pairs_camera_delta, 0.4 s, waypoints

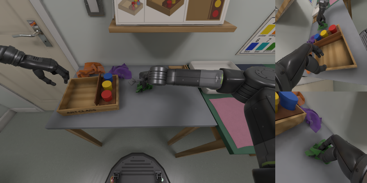R 32 -36 593, -3 55 84, -26 -81 52, 3, tips 14 35 124, 23 51 126, 7 55 124, -10 43 56, -22 42 51. L -373 -46 455, 0 62 79, -91 33 -26, 35, tips 15 -22 124, 24 -71 125, 6 -72 125, -10 -40 66, -22 -39 59. Base. Head 0 42. Camera 471, 0 -62 -79

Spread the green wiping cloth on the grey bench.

R: position x=+1 y=-16 z=-39 rotation rx=-0.1 ry=+0.0 rz=+0.0 grip=-3 thumb thumb_x=+1 thumb_y=+10 thumb_z=-3 index index_x=-1 index_y=-5 index_z=-2 middle middle_x=-1 middle_y=-3 middle_z=-1 ring ring_x=+0 ring_y=+0 ring_z=+0 little little_x=+1 little_y=+0 little_z=+1 | L: position x=+0 y=+0 z=+0 rotation rx=+0.1 ry=+0.5 rz=+0.2 grip=+1 thumb thumb_x=+0 thumb_y=+1 thumb_z=+0 ring ring_x=+0 ring_y=+0 ring_z=+0 little little_x=+0 little_y=+0 little_z=+0 | base forward=+0 left=+0 turn_left=+0.0 | head pan=+0.7 tilt=+0.0
